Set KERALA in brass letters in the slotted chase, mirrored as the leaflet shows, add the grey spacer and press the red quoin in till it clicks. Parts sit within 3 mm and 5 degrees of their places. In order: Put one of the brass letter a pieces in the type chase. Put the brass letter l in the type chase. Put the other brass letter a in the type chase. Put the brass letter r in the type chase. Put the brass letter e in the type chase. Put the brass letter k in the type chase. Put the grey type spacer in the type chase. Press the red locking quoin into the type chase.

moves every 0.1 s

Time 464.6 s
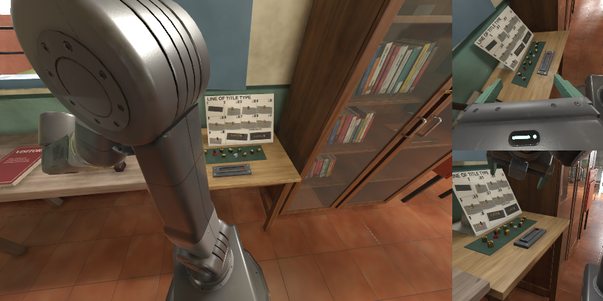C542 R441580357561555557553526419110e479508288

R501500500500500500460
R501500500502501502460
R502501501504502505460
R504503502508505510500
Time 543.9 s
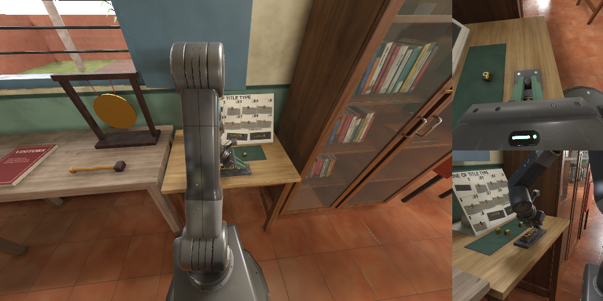C542 R520645384573568508511500401015e484521337

R500506499
R500508499
R500509499
hold
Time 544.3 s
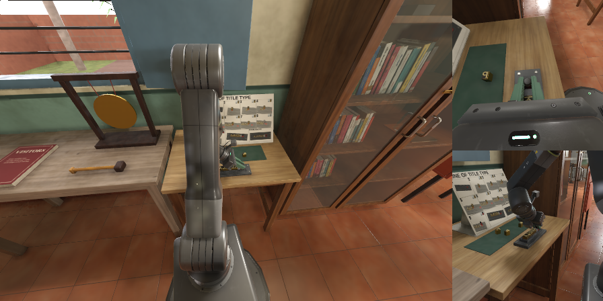C542 R520645385574567508511501401015e484522339

hold
R500505499
R500502499
R500500499
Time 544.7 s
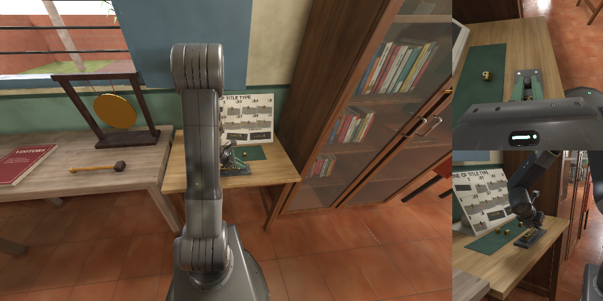C542 R520645384574567508511500401014e484521338

R500498499
hold
hold
hold
R500499499
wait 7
R500499499500500500522
hold
hold
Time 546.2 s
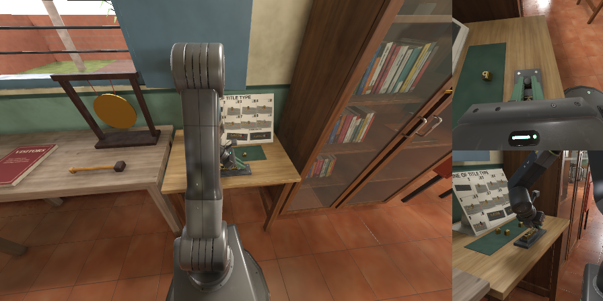C542 R520645384573568508511500401014e485521337

hold
hold
hold
R500499499
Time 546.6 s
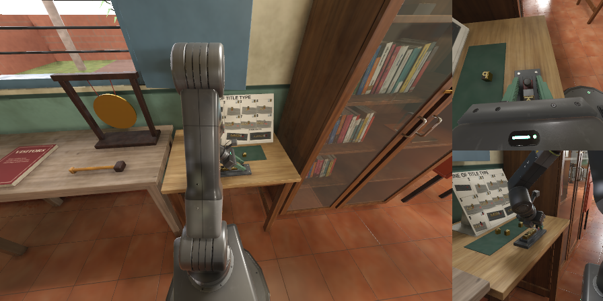C542 R520645384573568508511500401036e485521337

R500494499
R499488499
R498482499
R494477499500500499500
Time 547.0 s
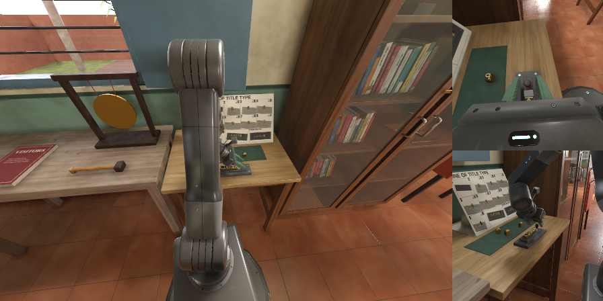C542 R520641384573568508511500401036e484519333

R482474498
R469474496
R456476494
R448479494500500501500
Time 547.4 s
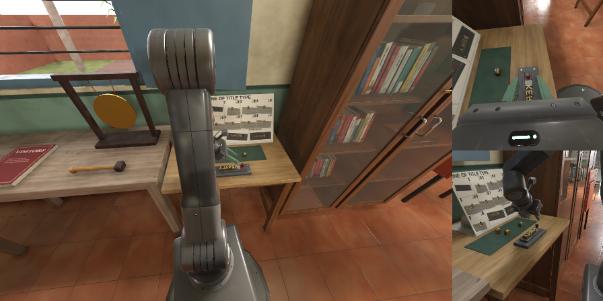C542 R508630383573567508511500401036e480515323

R446487494
R452493494
R466498496
R480500498
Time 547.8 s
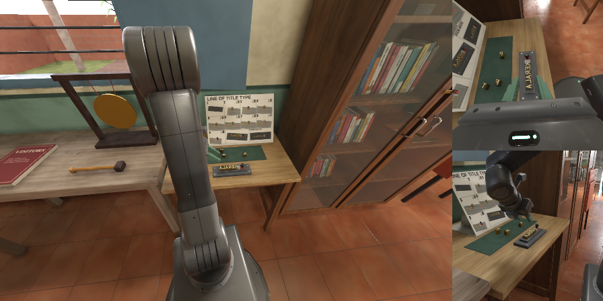C542 R488626381573568508511500401036e473515321

R491501499
hold
hold
hold
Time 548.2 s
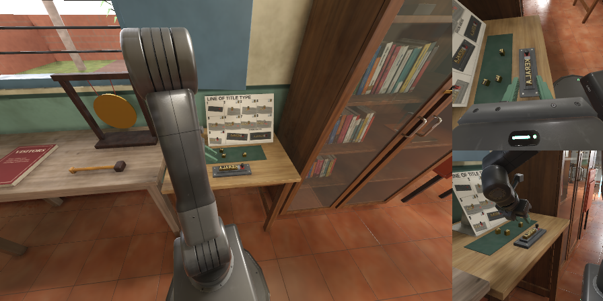C542 R485626381573568508511500401036e472515322

hold
hold
hold
hold
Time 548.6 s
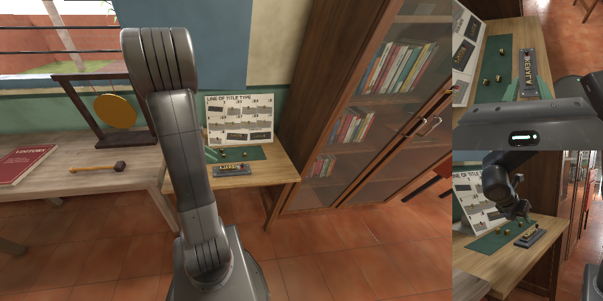C542 R486626381573568508511500401036e472515322

hold
hold
hold
hold
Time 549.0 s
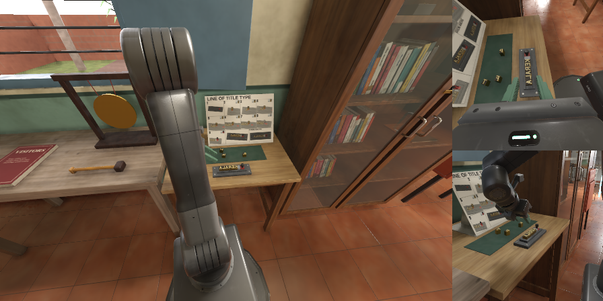C542 R486626381573568508511500401036e472515322

done
